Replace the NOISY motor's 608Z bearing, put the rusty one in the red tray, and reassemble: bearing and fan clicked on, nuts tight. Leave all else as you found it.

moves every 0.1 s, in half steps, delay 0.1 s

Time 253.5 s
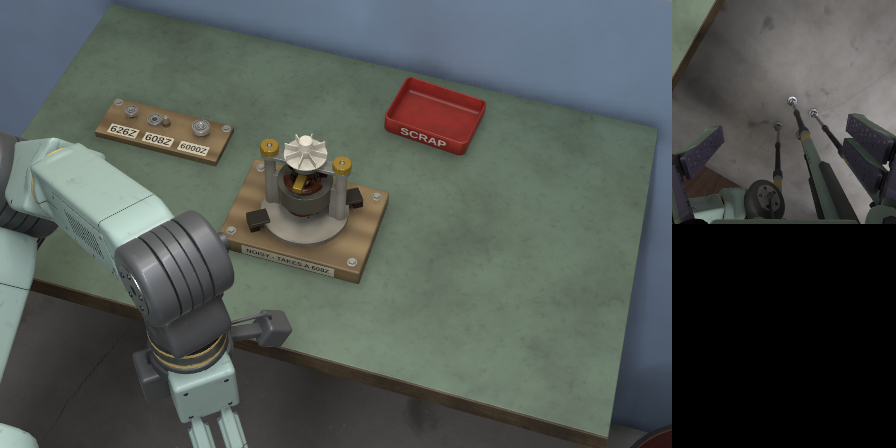C551 R475723371504600499538498408120e423708431

hold
R500494500
R500480500e500482500
R500464500e500464500
R500454500e500454500
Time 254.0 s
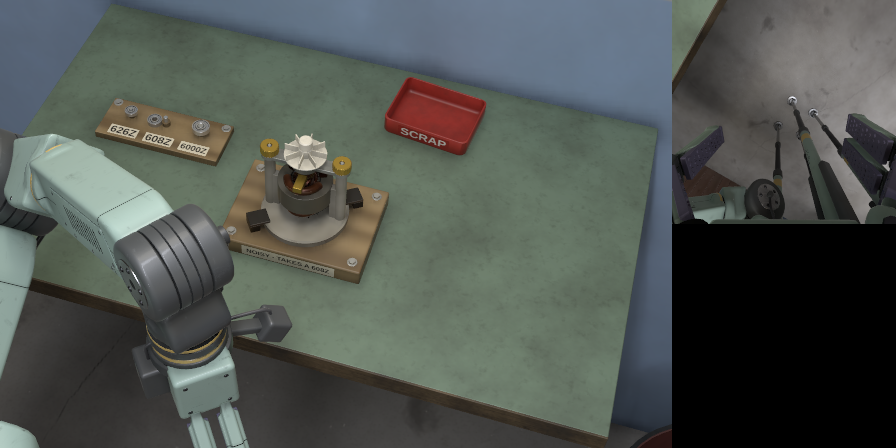C551 R475718371504600499538497408120e423704431

R500458500e500458500
R500466500e500462502
R500484500
hold
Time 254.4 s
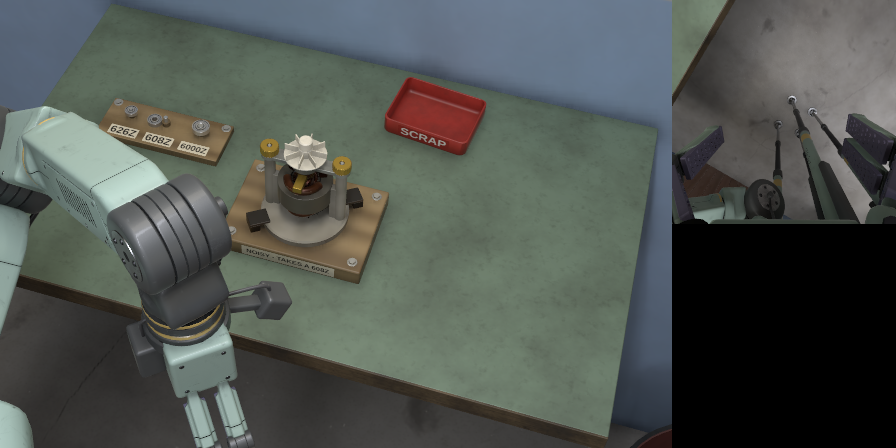C551 R475712370504600499538498408120e423697431

hold
R500498500
hold
hold
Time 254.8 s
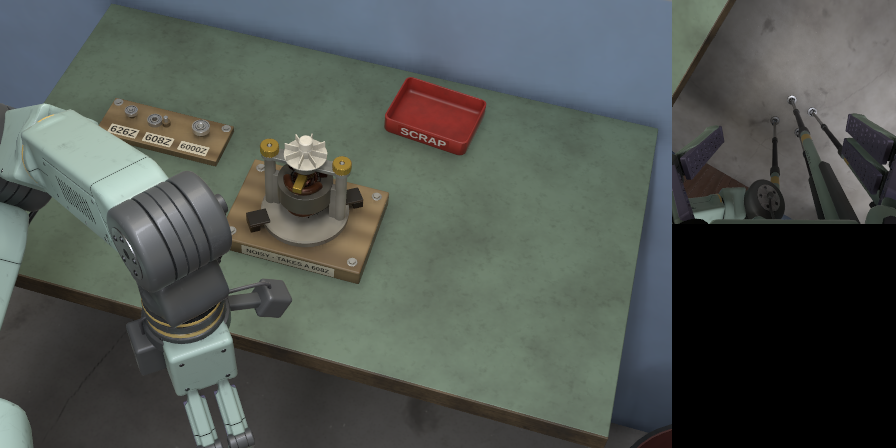C551 R475712371504600499538498408120e423697431

B506496500
B518490500
B532482500
B543475500
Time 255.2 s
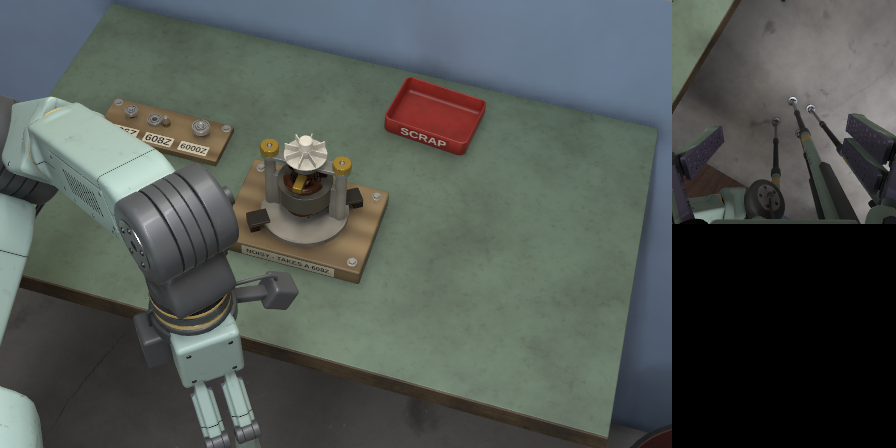C551 R479711376504600499538498408120e427697437

B549471500
B551470500
B548473500
B541477500
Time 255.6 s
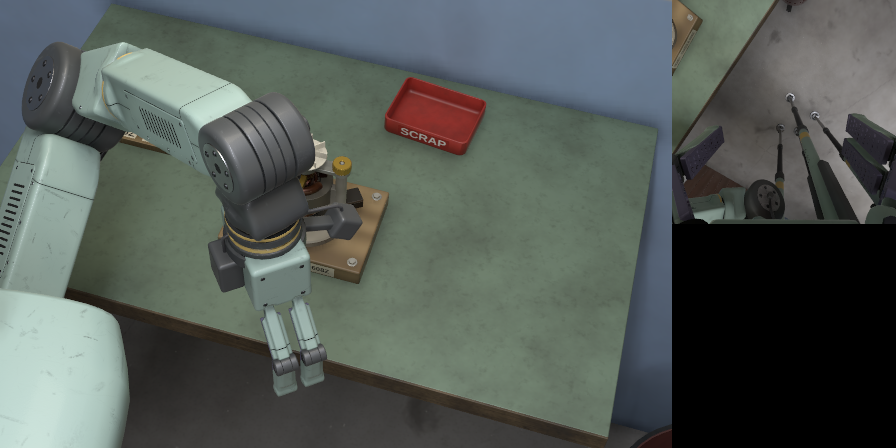C551 R491712394504600499538498408120e437697451

B529484499
B514492499
hold
hold
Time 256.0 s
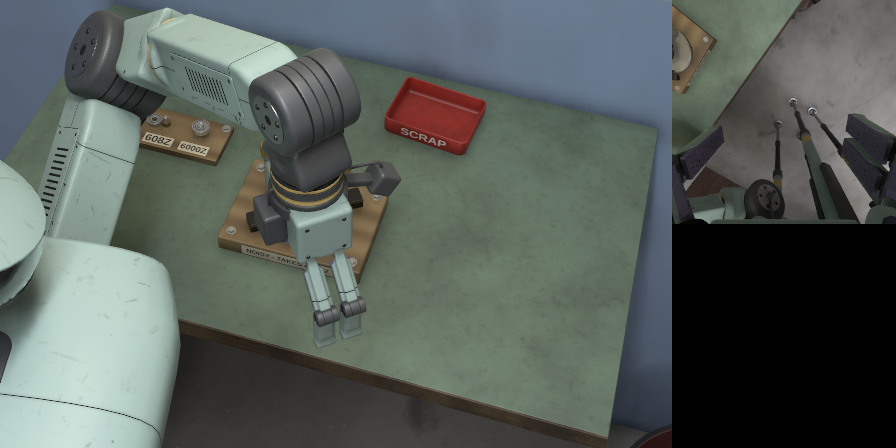C551 R498712404504600499538497408120e446697464

hold
hold
hold
hold
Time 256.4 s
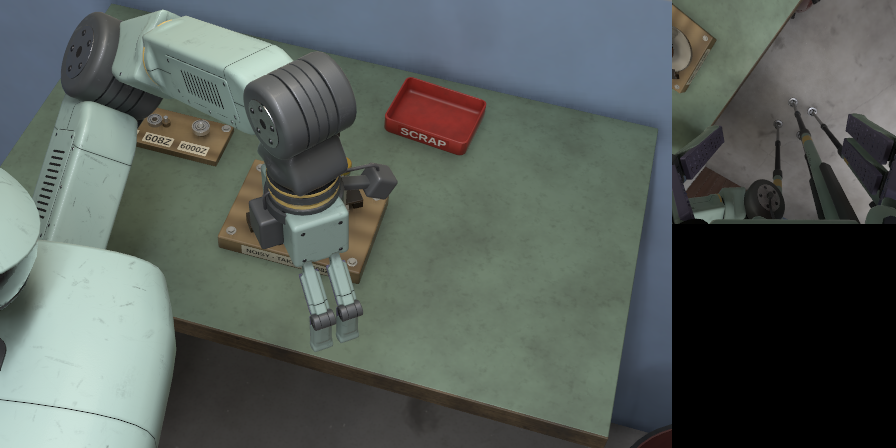C551 R498712403504600499538498408120e446697463

R500506525505506497460e483506508
R499512551510514492460e463510517
R498520580516522487460e440516524
R498522597520526487460e431526528
